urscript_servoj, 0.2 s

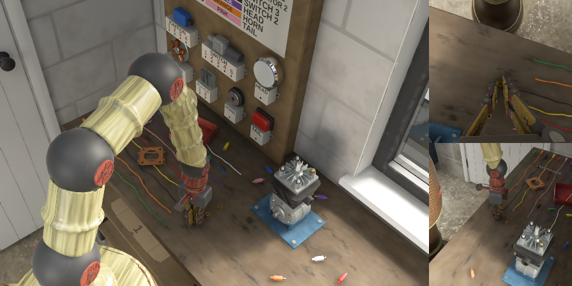R joints 12 25 48 93 1 13 -2, 483 -95 20, 0 0 -100, 20 98 0, 12. Torso joints 334. Base. Camera -320 -410 1306, 65 21 -73, 32 -95 2
servoj([0.2124, 0.4363, 0.8437, 1.6266, 0.0250, 0.2284, -0.0342])
rq_move(232)
set_torso([0.334])
set_base([0.000, 0.000, 0.0000])

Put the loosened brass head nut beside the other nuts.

servoj([0.2120, 0.4361, 0.8425, 1.6266, 0.0209, 0.2311, -0.0298])
rq_move(212)
